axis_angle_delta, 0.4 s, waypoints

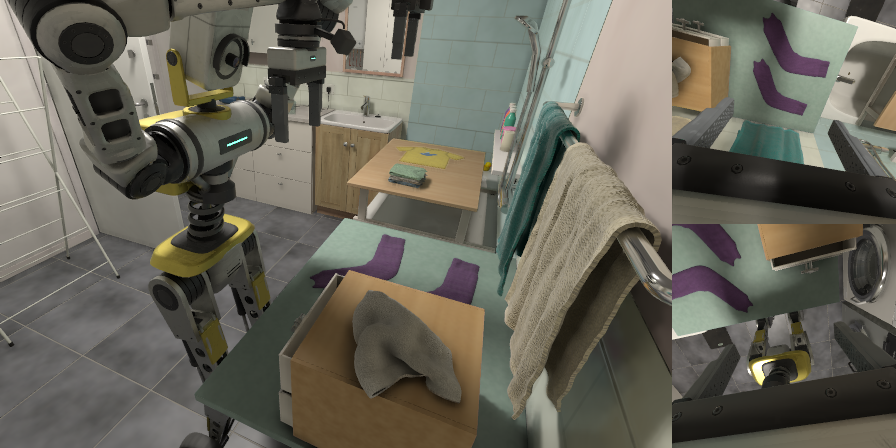R 326 -102 1316, 0 0 -100, 0 -100 0, 110. L 427 187 1426, 0 0 -100, 0 100 0, 110. Base. Camera 603 -630 1466, -31 81 -50, 92 38 4

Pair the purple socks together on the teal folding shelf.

right position: 2.9 3.0 -7.4; rotation: 0.00 0.00 -1.00 10.6; gripper: 9.4
left position: 3.2 1.9 -7.1; rotation: 0.08 -0.98 0.17 4.6; gripper: 9.7
base: 0.0 0.0 0.0
